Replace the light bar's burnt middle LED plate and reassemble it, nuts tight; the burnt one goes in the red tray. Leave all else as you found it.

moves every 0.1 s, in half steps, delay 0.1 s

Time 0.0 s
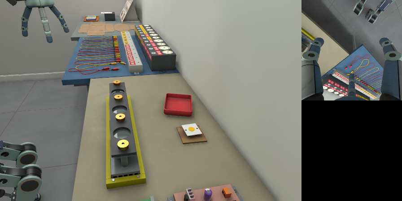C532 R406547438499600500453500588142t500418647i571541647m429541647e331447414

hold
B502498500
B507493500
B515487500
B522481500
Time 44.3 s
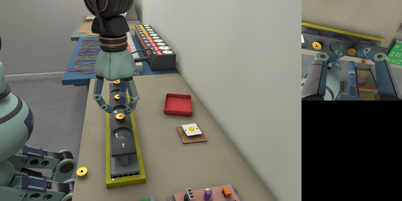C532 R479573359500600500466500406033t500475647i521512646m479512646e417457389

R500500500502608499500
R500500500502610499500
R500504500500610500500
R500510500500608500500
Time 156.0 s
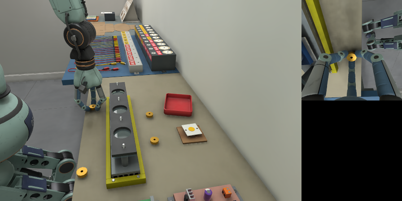C532 R447601402500600500409500541022t500481646i516509646m484510646e416457404

Rt500492500i507504500m493504500
Rt500492501i507504501m493504501
Rt500493501i507504501m493504501
Rt500495502i506503502m494503502
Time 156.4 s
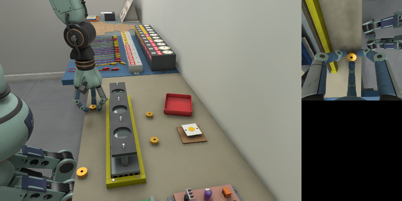C532 R447602402500600500409500541034t500475646i521512646m479513646e416458404

Rt500498501i502501501m498501501
Rt500506498i493496498m507496498
Rt500512496i485492494m515491494
Rt500514494i483490492m517490492
Rt500495502i505503502m495503502
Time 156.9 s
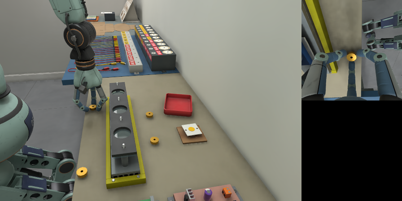C532 R447602402500600500409500541020t500481644i515509643m485509643e417458404

Rt500492503i509505504m491505504
R500494500t500491503i510506504m490506504
R500486500t500493503
R500472500t500498501i503501501m498501501
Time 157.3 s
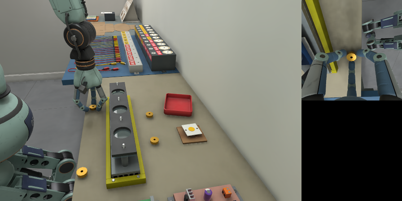C532 R447601402500600500409500541034t500474646i521513646m478513646e416457404

R500450500t500502500i499499500m501499500
R504432495500508500500t500503499m502499499
R511418490500522500500i498499499
R518414482500542500500
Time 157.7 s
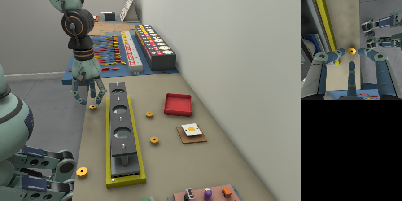C532 R448589402500600500411500546037t500474647i523513647m477513647e401451402

R527418473500564500500
R535436468501580502500t500488500i510506500m490506500
R540462464501588502500t500476500i521512500m480512500
R541486461500590500500t500475500i522513500m478512500
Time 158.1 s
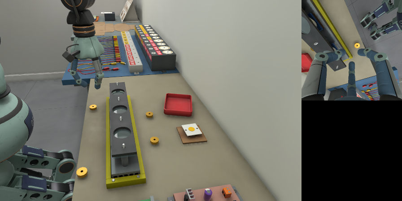C532 R454573396500600500444500583046t500468647i527515647m473516647e394448401

R543496460500594500500
R542500463500592500500m492504500
R543500460500594500500
R541500461500592500500
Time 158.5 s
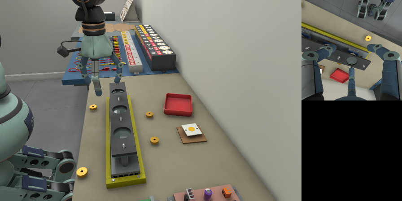C532 R464572387500600500512500599088t500448647i545526647m455526647e402451399

R539500462500592500500
R539502462500594500500
R540502464500594500500
R538506465499588498500
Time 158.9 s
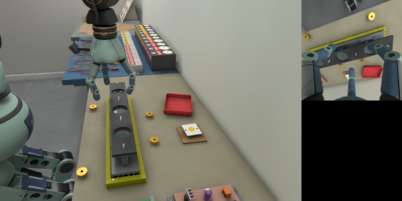C532 R471572380499600501567500574089t500447647i545526646m454526647e408453397

R533514467499574498500
R524518477500556500500
R517514485500538500500
R510508493499520498500
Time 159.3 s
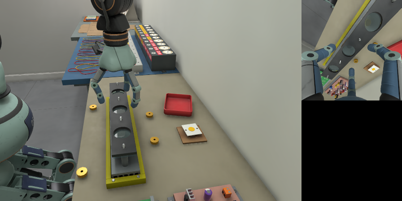C532 R479575373499600501597500523089t500447647i545526646m454526647e416457393

R504502498499506498500
R500500500
hold
hold
hold
